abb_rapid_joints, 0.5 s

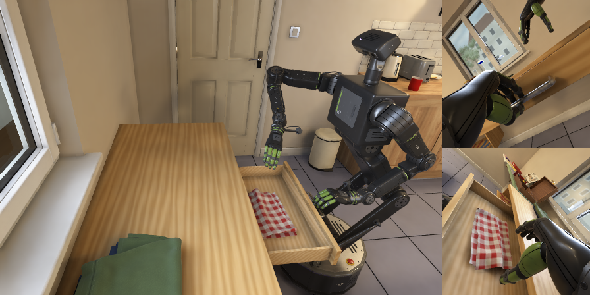R joints 93 27 -120 110 14 -19 69, 436 59 863, 23 26 -94, 30 90 33, 89, tips 15 -6 125, 21 99 126, 4 98 125, -13 99 122, -27 97 106. L joints -53 -6 5 111 164 -31 -166, 250 203 728, 77 -1 -64, -64 0 -77, 6, tips 17 -37 123, 27 -57 124, 5 -58 123, -13 -59 121, -28 -58 109. Torso joints 392. Base. Camera 883 1080 1574, -17 -85 -51, -99 16 5
T_ROB_R: MoveAbsJ [92.6,26.7,-120.1,110.3,13.9,-18.8,69.5], vmax, fine, tool0;
T_ROB_R: g_MoveTo 89.4;
T_ROB_R: Set_thumb [14.6,-5.7,124.6];
T_ROB_R: Set_index [21.3,99.0,125.5];
T_ROB_R: Set_middle [3.9,98.5,125.4];
T_ROB_R: Set_ring [-12.9,99.2,122.0];
T_ROB_R: Set_little [-27.4,96.7,106.2];
T_ROB_L: MoveAbsJ [-53.3,-5.7,4.7,111.2,163.9,-30.8,-165.7], vmax, fine, tool0;
T_ROB_L: g_MoveTo 5.6;
T_ROB_L: Set_thumb [16.5,-37.0,122.7];
T_ROB_L: Set_index [27.1,-57.1,124.2];
T_ROB_L: Set_middle [4.9,-58.2,123.4];
T_ROB_L: Set_ring [-12.7,-58.7,121.5];
T_ROB_L: Set_little [-27.7,-58.4,109.3];
Set_torso [391.8];
Set_base [0.0,0.0,0.0];

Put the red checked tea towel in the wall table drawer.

T_ROB_R: MoveAbsJ [100.3,1.5,-134.9,89.8,27.9,-1.5,69.5], vmax, fine, tool0;
T_ROB_R: g_MoveTo 96.0;
T_ROB_R: Set_thumb [14.6,-10.7,123.6];
T_ROB_R: Set_index [21.4,104.0,124.6];
T_ROB_R: Set_middle [3.9,103.6,125.4];
T_ROB_R: Set_ring [-12.9,105.0,122.0];
T_ROB_R: Set_little [-28.2,103.0,103.1];
T_ROB_L: MoveAbsJ [-53.4,-5.6,4.6,111.1,163.8,-31.0,-165.7], vmax, fine, tool0;
T_ROB_L: g_MoveTo 0.0;
T_ROB_L: Set_thumb [19.6,-66.6,107.4];
T_ROB_L: Set_index [20.1,-36.1,113.2];
T_ROB_L: Set_middle [4.4,-49.7,119.5];
T_ROB_L: Set_ring [-11.4,-55.1,120.3];
T_ROB_L: Set_little [-27.4,-58.7,109.3];
Set_base [0.1,-0.2,0.0];
